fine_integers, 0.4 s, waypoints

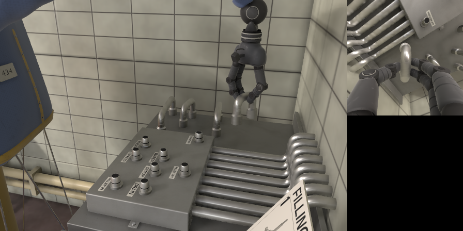R 856 107 209, 1 1 -100, -70 72 0, 17, tips 0 -19 175, 15 20 178, -15 21 178. Camera 696 -840 550, -7 91 -40, 100 8 0
85552,10694,20859,-11742,29004,39,1725,0,-1923,17539,1517,2044,17770,-1517,2060,17770

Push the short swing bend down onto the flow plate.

74827,-429,21085,-15386,27393,62,252,0,902,16042,1517,-453,16760,-1517,-436,16763
